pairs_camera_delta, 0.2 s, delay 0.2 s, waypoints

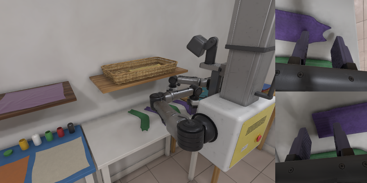R 322 49 1371, 4 91 42, 80 22 -56, 42. L 430 147 1147, 4 91 42, -4 42 -91, 43. Base. Camera 664, -4 -91 -41

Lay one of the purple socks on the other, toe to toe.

R: position x=+1 y=+24 z=+9 rotation rx=+0.0 ry=-0.1 rz=+0.7 grip=-40 | L: position x=+2 y=+23 z=+11 rotation rx=+0.5 ry=+0.0 rz=-0.3 grip=-40 | base forward=+0 left=+1 turn_left=+0.0
